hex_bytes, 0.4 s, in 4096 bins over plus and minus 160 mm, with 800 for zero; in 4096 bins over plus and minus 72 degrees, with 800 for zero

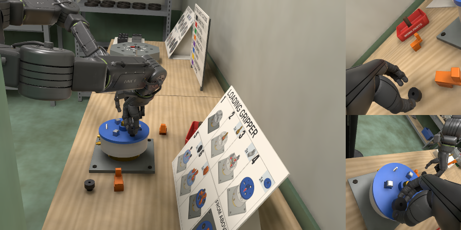R -84 466 872, 9 98 -15, -48 17 86, 22, tips 13 22 104, 20 58 105, 5 57 104, -8 34 53, -18 33 48. L -137 536 1151, 0 100 0, -100 0 -7, 34, tips 12 -16 104, 19 -62 105, 5 -63 105, -8 -34 55, -18 -33 50. Base. Camera 1447, 3 43 90, 100 -7 0

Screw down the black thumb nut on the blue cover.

8007EF8058028F5D5AE8D7FF8167FC7FB7F38007FD7EE8008008007EC80980F7F08068047FC80080080093D800800800800800800800800800800800800800800800800800800
